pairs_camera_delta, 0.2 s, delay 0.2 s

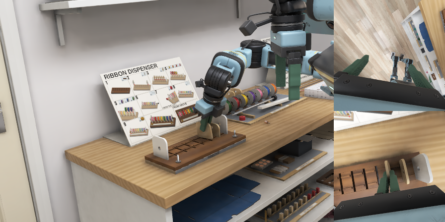R 134 57 1401, -15 79 60, 73 -32 60, 5. L 255 -51 834, 8 96 28, 6 -28 96, 110. Base. Camera 523, -8 -96 -28

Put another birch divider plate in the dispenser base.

R: position x=-4 y=+2 z=+1 rotation rx=+0.1 ry=-0.3 rz=+0.7 grip=-5
